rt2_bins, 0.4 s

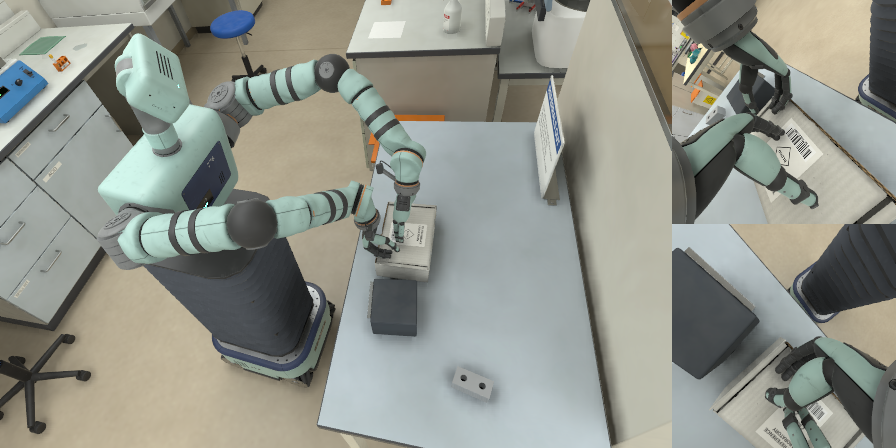R 566 26 888, 77 6 -64, -64 -5 -77, 22, tips 13 22 104, 18 57 105, 4 56 105. L 572 123 887, -2 24 -97, -6 97 24, 81, tips 13 8 104, 18 -87 105, 6 -87 105. Base. Camera 735 -526 1762, -31 55 -78, 94 31 -16

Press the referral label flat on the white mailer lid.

0 128 128 128 128 128 128 179 128 128 128 128 128 128 128 128 128 163 140 129 128 128 128 0 128 128 128 128 128 128 127 128 128 128 128 128
